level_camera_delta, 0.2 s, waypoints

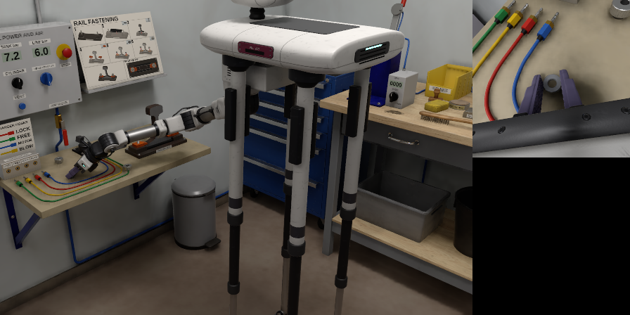R -675 863 1777, -77 64 5, 7 0 100, 26. Base. Camera 880, 0 41 91, 100 0 0

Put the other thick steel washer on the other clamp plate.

R500489500500500500474 B500500500
